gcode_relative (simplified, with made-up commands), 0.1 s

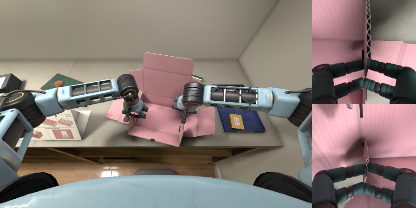R 440 -143 60, 33 -9 -94, 28 96 1, 0, tips 19 -3 105, 19 9 112, -19 4 103, -19 -5 106. L 411 99 40, 1 0 -100, 23 97 0, 0, tips 19 8 109, 19 -4 106, -19 -5 107, -19 4 106. Base. Head 0 58. Camera 121 0 605, 53 0 -85, 0 -100 0

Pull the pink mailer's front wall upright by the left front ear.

T1 G91 G1 X2.3 Y-0.1 Z7.6 A0.2 B-0.9 C-0.2 S0.0
